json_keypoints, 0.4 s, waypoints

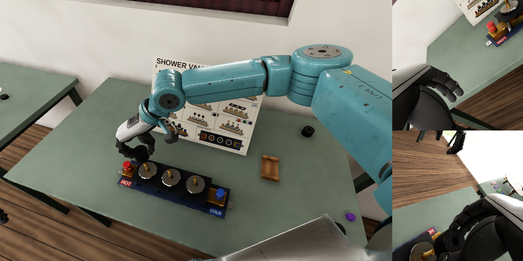R 435 32 183, 0 0 -100, 26 96 0, 34, tips 15 21 125, 24 70 125, 6 70 125. L 341 390 154, 0 0 -100, -90 44 0, 56, tips 15 -11 124, 24 -82 126, 6 -83 125. Base. Head -19 50. Camera 110 -24 622, 61 -20 -77, -32 -95 0
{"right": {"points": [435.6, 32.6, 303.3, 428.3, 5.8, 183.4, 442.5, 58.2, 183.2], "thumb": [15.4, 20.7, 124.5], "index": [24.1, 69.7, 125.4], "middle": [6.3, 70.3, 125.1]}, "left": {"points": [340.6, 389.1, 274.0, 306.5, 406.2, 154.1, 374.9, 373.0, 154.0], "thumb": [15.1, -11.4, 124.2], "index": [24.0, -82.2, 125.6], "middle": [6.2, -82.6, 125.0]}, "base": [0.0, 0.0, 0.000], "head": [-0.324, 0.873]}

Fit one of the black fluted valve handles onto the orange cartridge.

{"right": {"points": [434.6, 32.0, 267.9, 429.3, 12.4, 148.0, 439.4, 50.8, 147.8], "thumb": [16.3, 36.2, 120.8], "index": [22.8, 61.6, 124.2], "middle": [6.2, 63.2, 122.8]}, "left": {"points": [340.8, 389.1, 274.0, 306.8, 406.1, 154.1, 374.9, 373.0, 154.0], "thumb": [15.7, -10.8, 124.2], "index": [24.0, -82.0, 125.6], "middle": [6.2, -82.9, 125.5]}, "base": [0.0, 0.1, 0.000]}
